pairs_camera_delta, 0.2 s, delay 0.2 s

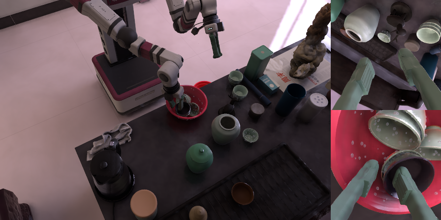R 50 -21 1155, 20 59 78, 85 29 -43, 22. L 219 -237 1079, 24 95 22, 34 -29 89, 35. Camera 1021, 0 -54 -84

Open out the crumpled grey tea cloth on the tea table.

R: position x=-2 y=-4 z=-5 rotation rx=+0.0 ry=+0.4 rz=-0.3 | L: position x=+0 y=+0 z=+0
